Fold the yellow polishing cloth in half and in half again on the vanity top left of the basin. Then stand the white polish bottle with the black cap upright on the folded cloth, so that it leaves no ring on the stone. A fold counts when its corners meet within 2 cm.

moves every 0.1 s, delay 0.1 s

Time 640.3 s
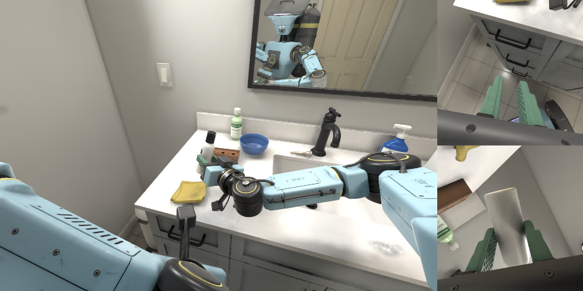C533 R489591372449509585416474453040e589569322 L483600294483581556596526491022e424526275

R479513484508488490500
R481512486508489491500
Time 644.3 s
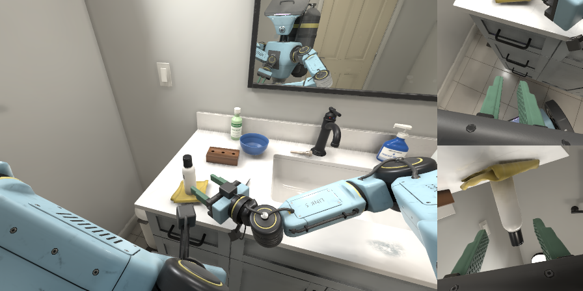C533 R489598352431509572427500431064e596568318 L483599294483581556596526491022e424526275

hold
hold
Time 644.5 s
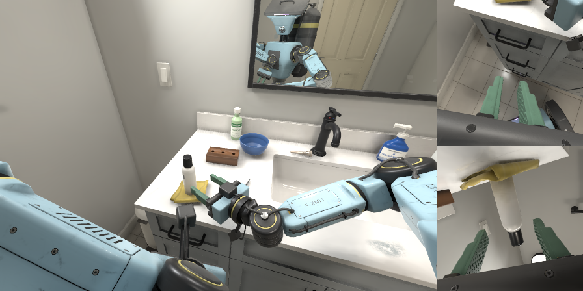C533 R489598352431509572427500431064e596568318 L483599294483581556596526491022e424526275

hold
hold
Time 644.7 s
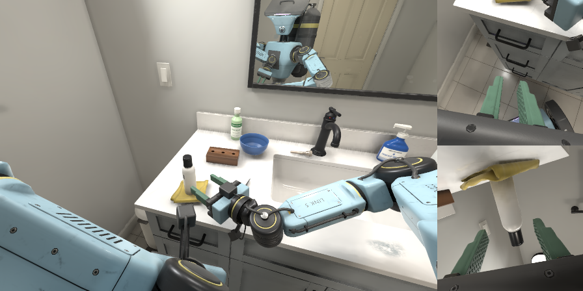C533 R489598352431509572427500431064e596568318 L483599294483581556596526491022e424526275

done
